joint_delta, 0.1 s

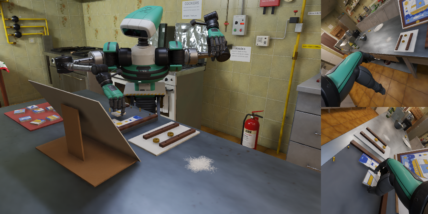R joints 96 53 -86 107 82 -55 12, 539 -107 59, 1 1 -100, 72 69 1, 30, tips 15 13 125, 15 73 125, 6 45 62, -10 42 56, -22 41 51. L joints 103 99 -46 125 96 -89 29, 379 366 307, 16 0 -99, -99 0 -16, 96, tips 15 12 123, 21 -106 124, 4 -106 125, -13 -107 122, -28 -104 102. Torso joints 216. Base. Camera 1627 68 468, -94 2 -34, 3 100 -1

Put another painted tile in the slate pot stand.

R485494495491492512498485t501514499i502487498m500500500r500500500l501499501 B500500500
